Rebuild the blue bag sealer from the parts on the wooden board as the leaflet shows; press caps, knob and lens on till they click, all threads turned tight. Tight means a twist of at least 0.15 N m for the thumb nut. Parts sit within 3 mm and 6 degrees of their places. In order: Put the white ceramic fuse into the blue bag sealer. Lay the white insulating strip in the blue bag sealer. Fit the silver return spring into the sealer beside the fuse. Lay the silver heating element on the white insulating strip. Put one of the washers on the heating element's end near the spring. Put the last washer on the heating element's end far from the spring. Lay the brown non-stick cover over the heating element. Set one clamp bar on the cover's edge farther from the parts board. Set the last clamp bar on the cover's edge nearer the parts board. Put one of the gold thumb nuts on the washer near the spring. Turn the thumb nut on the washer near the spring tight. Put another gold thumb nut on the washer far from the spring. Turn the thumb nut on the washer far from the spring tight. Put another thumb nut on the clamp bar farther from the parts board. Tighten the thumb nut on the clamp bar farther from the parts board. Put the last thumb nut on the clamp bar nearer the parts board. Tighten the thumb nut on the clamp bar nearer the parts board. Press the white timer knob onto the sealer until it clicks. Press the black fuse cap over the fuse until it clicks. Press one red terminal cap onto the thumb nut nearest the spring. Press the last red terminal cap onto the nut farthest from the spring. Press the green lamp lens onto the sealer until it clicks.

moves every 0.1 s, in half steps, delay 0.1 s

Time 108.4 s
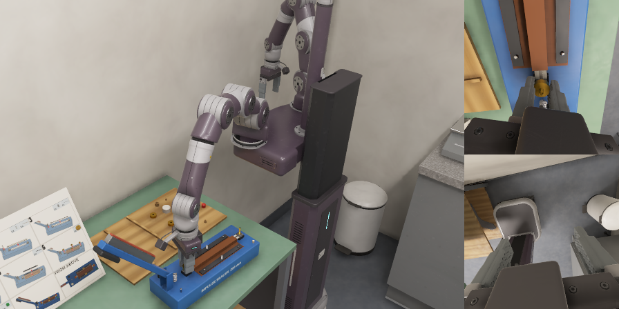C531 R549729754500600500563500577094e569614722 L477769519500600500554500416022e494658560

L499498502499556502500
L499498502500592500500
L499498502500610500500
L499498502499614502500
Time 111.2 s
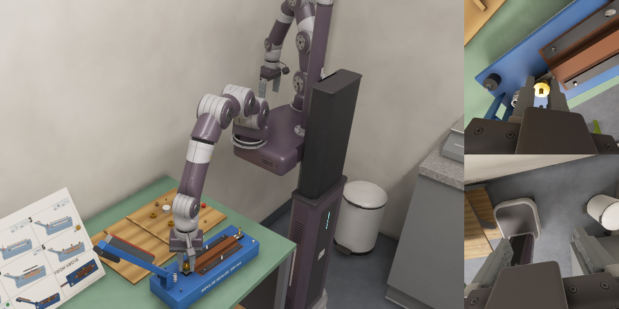C531 R549729754500600500563500577094e569614722 L477769519500600500600500496022e494657559

hold
hold
L499498502500494500510
L499498502500484500509
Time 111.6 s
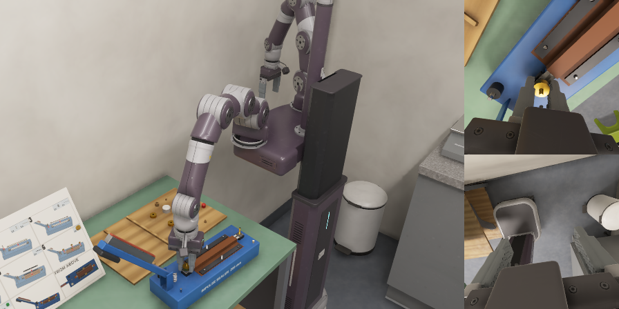C531 R549729754500600500563500577094e569614722 L477769519500600500599500483022e494657559

L501498502500448500500
L501498502500410500500
L501496502498388499500
L501496502498386499500
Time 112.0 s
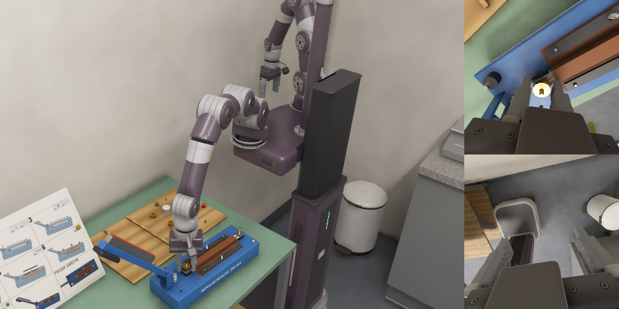C531 R549729754500600500563500577094e569614722 L477769519500600500598500519031e494657559

L501498502500384500500
L502498501500384500500
L502498501500384500500
L499496502498384499500
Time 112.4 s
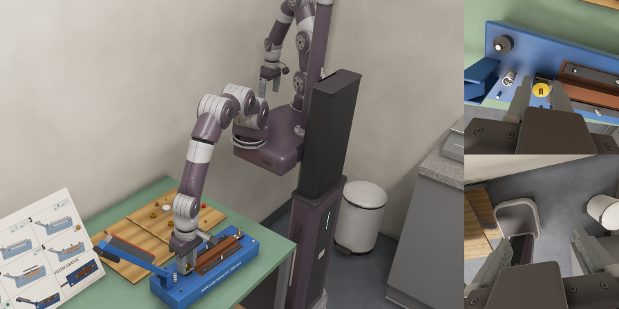C531 R549729754500600500563500577094e569614722 L477769519500600500543500590031e494657559

L499496502498384499500
L501498502500386500500
L501498502500384500500
L501498502500384500500
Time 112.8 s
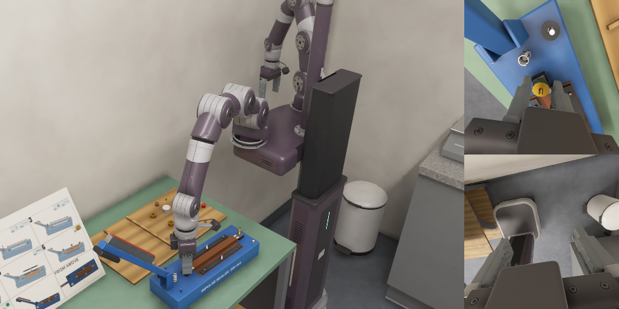C531 R549729754500600500563500577094e569614722 L477769519500600500472500596031e494657560

L499498502500384500500
L501498502500384500500
L501498502500384500500
L502498501500386500500
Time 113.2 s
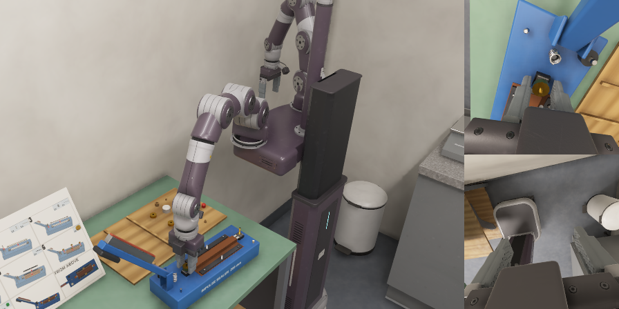C531 R549729754500600500563500577094e569614722 L477769519500600500410500543031e494657560

L500498500500384500500
L499498502500384500500
L499498502498384499500
L501496502498384499500
